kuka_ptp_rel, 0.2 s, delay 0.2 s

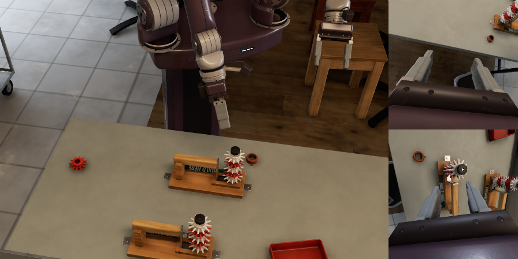R joints -13 -8 45 116 10 2 110, 399 -110 1080, 40 10 -91, 88 -32 35, 50. L joints 59 -17 54 124 -107 -46 -153, 297 286 1099, 60 -33 -73, -47 -88 0, 76. Torso joints 825. Base. Camera 1273 -517 2001, -66 24 -71, 34 94 1

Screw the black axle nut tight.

END
